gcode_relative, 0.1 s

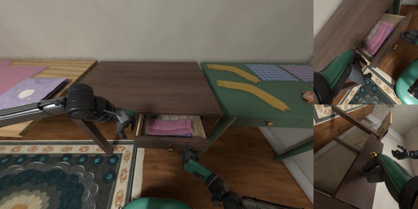R 400 -134 673, 98 -1 -18, 1 100 -2, 0, tips 16 47 122, 24 48 124, 6 44 121, -10 43 56, -22 42 51. L 395 130 823, -23 0 -97, -90 38 21, 18, tips 15 -24 124, 15 -70 125, 7 -43 74, -10 -41 66, -21 -39 59. Base. Head 3 32. Camera 192 5 1195, 69 4 -72, 5 -100 -1

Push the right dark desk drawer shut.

T1 G91 G1 X6.5 Y0.0 Z0.0
